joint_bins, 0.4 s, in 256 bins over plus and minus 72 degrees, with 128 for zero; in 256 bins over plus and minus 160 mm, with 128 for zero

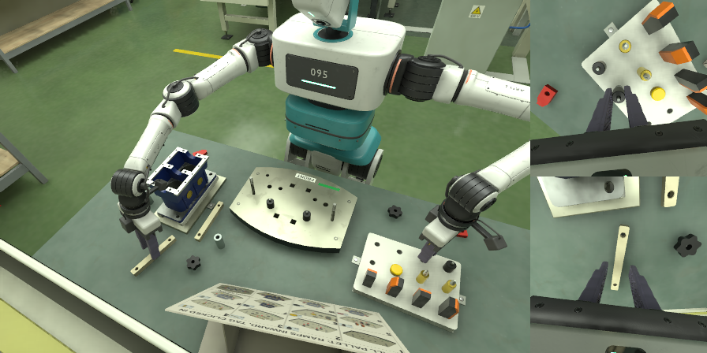R joints 82 23 -88 42 -100 74 -150, 681 -275 45, 20 -4 -98, 18 98 0, 42. L joints 105 89 -116 122 -95 81 -82, 333 408 62, 0 0 -100, 91 -42 0, 23. Torso joints 347. Base. Camera 818 277 796, -53 -39 -75, -51 85 -8

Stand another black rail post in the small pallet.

128 128 128 128 128 128 128 83 139 125 148 132 146 153 135 0 128 128 128 128
